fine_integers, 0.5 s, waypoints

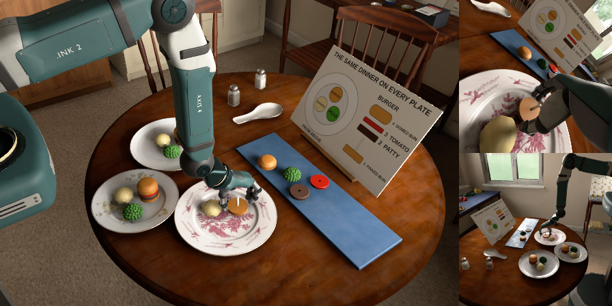R 539 -51 31, 0 0 -100, 99 -14 0, 58, tips 14 10 124, 24 83 126, 7 83 125. Base. Camera 115 -616 817, 43 62 -65, 82 -57 0
53874,-5053,3066,-23678,-20607,11,5842,1443,964,12449,2436,8322,12558,695,8291,12539,0,0,0

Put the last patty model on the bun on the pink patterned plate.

55760,-7590,5566,-23680,-20604,18,6090,1508,790,12448,2336,8530,12558,596,8594,12539,6,0,0
